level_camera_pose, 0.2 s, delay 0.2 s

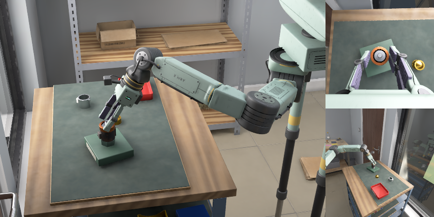R -176 858 1306, -53 84 -7, -14 0 99, 49. Camera 985, 0 53 85, 100 0 0
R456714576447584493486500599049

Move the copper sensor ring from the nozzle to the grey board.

R456714576447584493486500599039
